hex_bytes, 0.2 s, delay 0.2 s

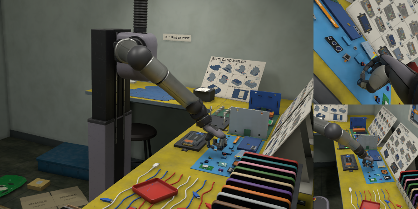R 253 494 1265, 0 100 0, 93 0 -36, 4, tips 15 26 91, 15 48 92, 5 37 56, -8 35 50. Base. Camera 515, 1 24 97, 100 -4 0

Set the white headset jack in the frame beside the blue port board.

A4D6EB7FF8027F286BFFF800800800800800800800800800800800800800800800
